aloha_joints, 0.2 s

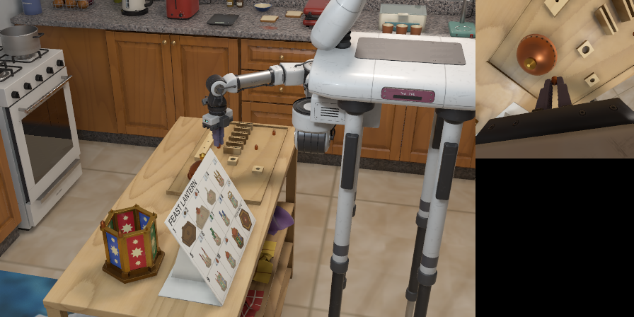R joints 89 101 -86 121 -79 88 62, 607 -191 151, 0 0 -100, -49 -87 0, 11. Torso joints 671. Base. Camera 53 1685 1181, 22 -84 -49, -97 -24 -2
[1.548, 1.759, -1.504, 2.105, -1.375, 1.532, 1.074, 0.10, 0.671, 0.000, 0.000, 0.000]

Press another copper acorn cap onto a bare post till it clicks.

[1.427, 1.773, -1.486, 2.109, -1.348, 1.532, 1.185, 0.00, 0.669, 0.000, 0.000, 0.000]
